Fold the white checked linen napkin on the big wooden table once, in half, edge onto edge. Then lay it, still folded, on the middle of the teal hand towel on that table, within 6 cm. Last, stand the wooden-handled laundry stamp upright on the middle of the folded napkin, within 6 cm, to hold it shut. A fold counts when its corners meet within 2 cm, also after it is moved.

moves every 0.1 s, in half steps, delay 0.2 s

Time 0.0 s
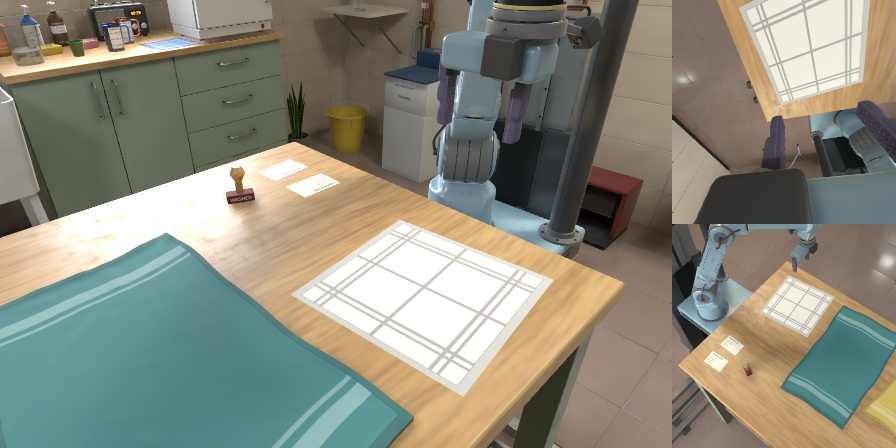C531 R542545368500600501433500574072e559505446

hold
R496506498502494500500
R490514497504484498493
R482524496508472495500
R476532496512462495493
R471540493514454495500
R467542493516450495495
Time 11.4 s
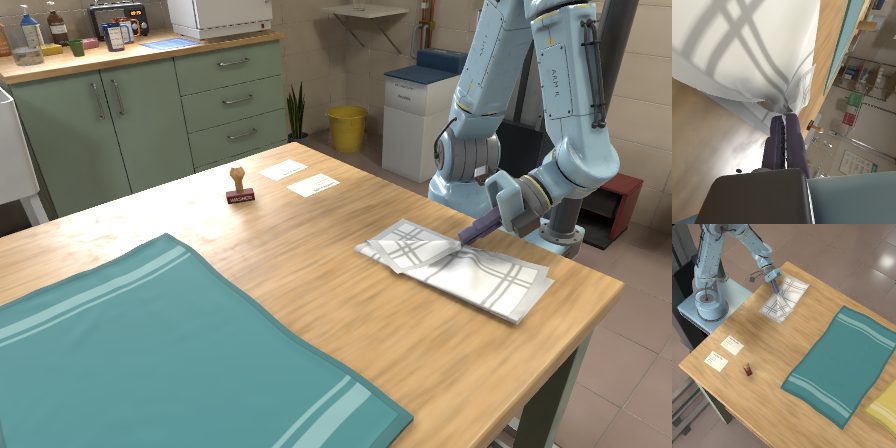C531 R544598401416550480462418456006e571503451

R516468500510490483500
R497468494518486476503
R481468488521482472500
R470466483523480468503
R462472483523478466500
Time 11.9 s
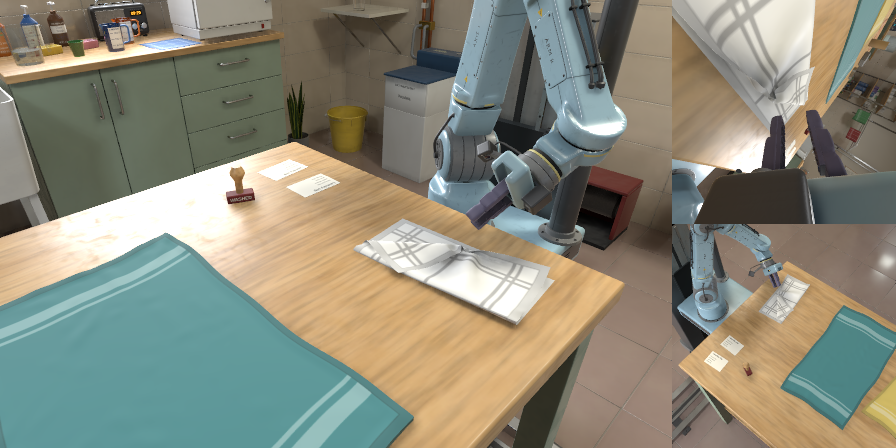C531 R547590401426564479455430444023e570499464

R462480481521478466500
R462488483521480470500
R462496483523480470500
R464502485523478468500
R464508485523478468500
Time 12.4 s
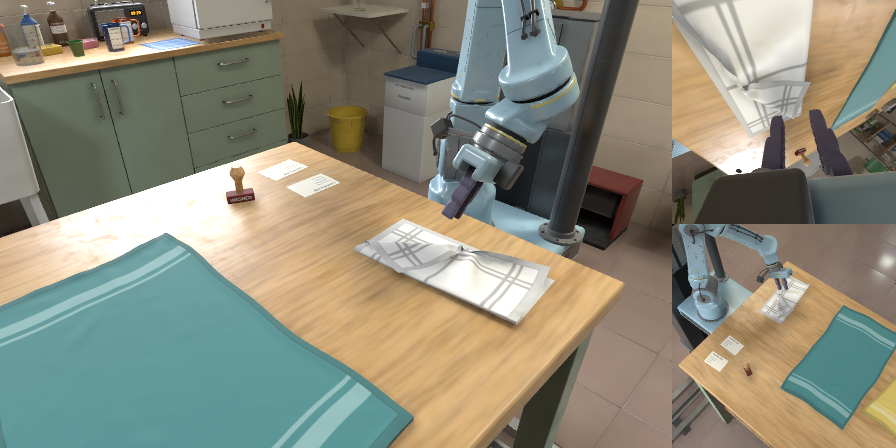C531 R537585397454587484451460423026e566498474

R460512486523478466500
R458514484525478466500
R458514486525478466500
R458516484523478466500
R467512489517482472500
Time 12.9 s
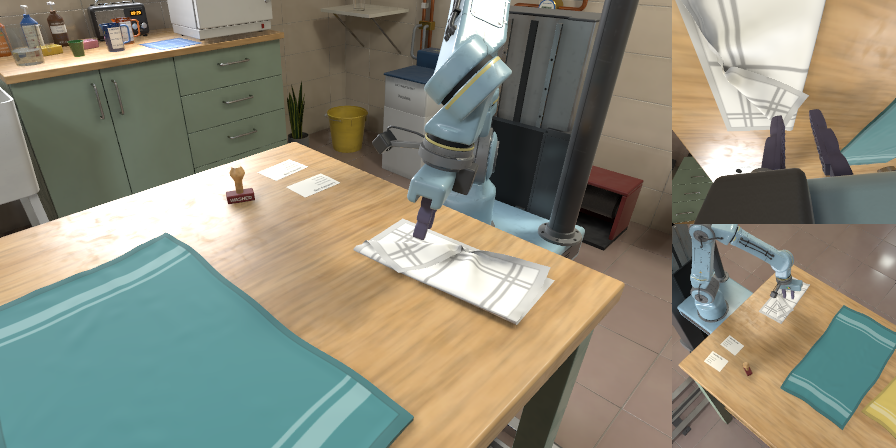C531 R527587393486599500460494408026e559500463

R479508494512488483500
R490502497507492491500
hold
hold
hold
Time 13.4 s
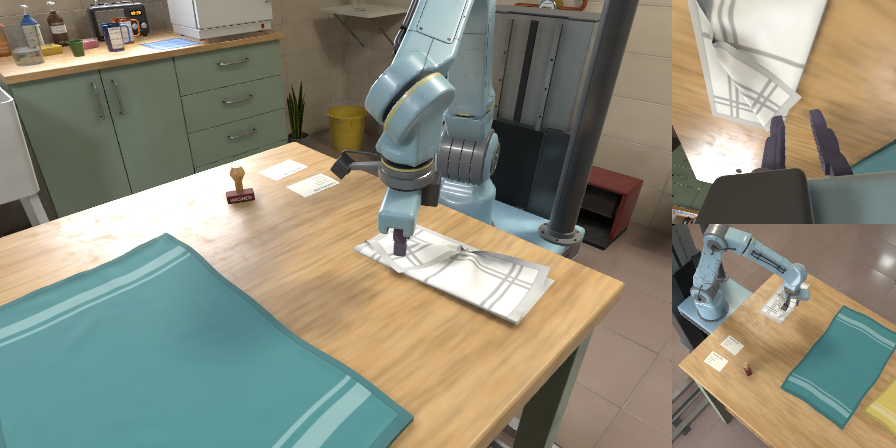C531 R521589390504599512473513405026e549505451

R498516498
R496530496498502502500
R496536496
R498530498498500500500
R498526500
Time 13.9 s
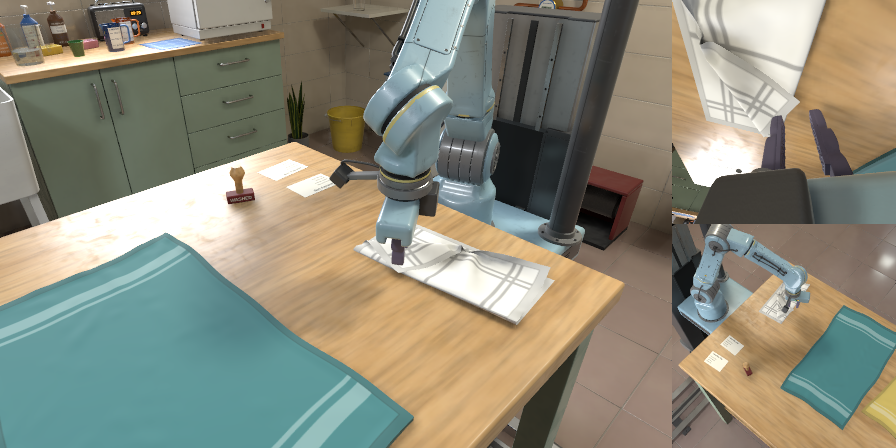C531 R520594390503599511472512405026e548506450

R500522500
R500512500
hold
R500500500
hold
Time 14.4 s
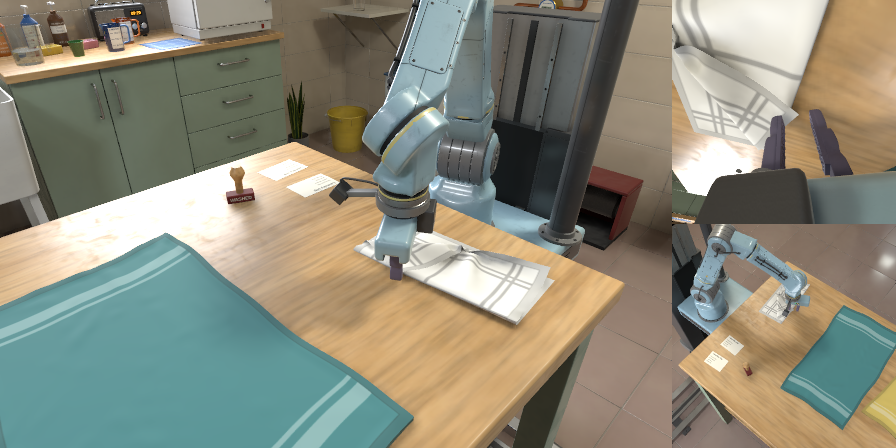C531 R520599390503599511472511405026e547507447

hold
R500502500
R500504500
R500504500
R500504500
R500506500
hold
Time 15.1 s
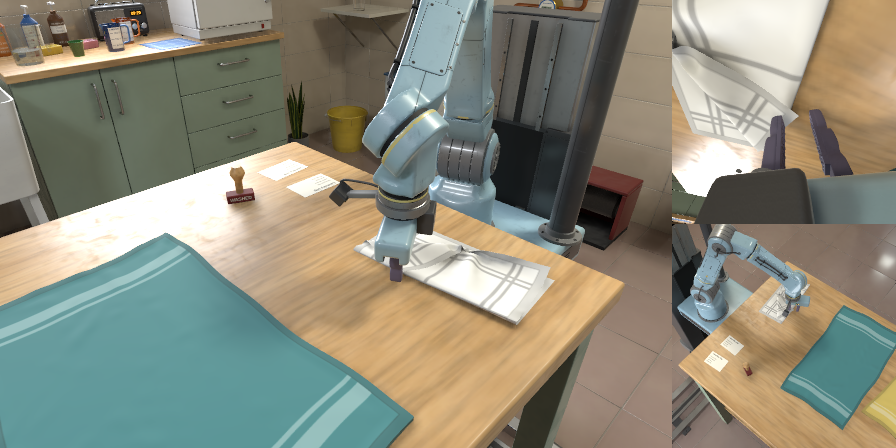C531 R520600390503599511472511405026e547507447

R500504500
R500504500
R500506500
hold
R500502500
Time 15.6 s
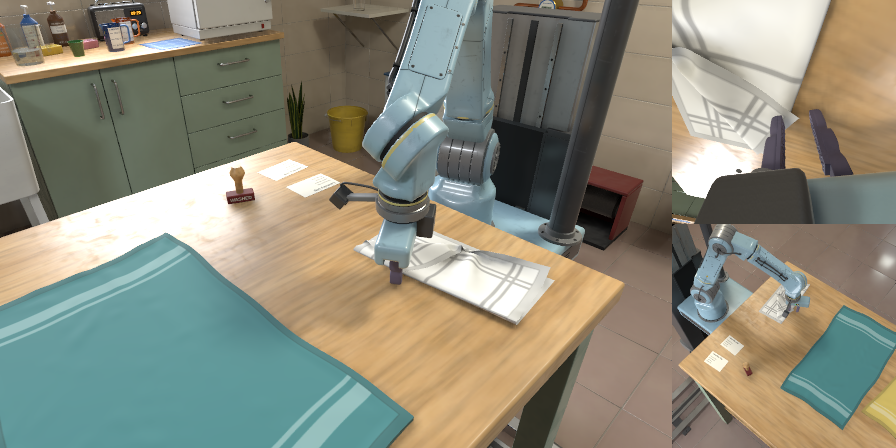C531 R520601390503599511472511405026e546507446

hold
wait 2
R504502498
R504504498
R500500500
R500500500
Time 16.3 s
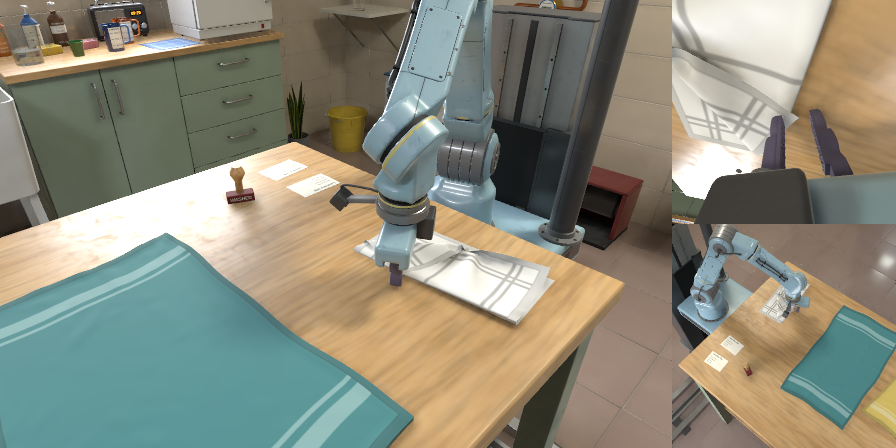C531 R520602389503599511472511405026e546507446

hold
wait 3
R502500500500500500495
hold
R500498500
R500498500500500500495
